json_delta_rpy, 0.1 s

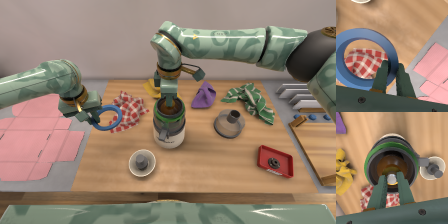R 451 -5 263, 0 0 -100, -100 4 0, 19. L 406 272 203, 1 0 -100, -31 95 0, 16. Base. Head 0 54. Camera 114 1 662, 58 0 -81, 0 -100 0

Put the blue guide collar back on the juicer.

{"right": {"position": {"x": -0.6, "y": 0.1, "z": -0.1}, "rotation": {"roll": 0.0, "pitch": -0.4, "yaw": -11.1}, "grip": 0.00}, "left": {"position": {"x": 4.7, "y": -6.7, "z": 14.5}, "grip": 0.00}}
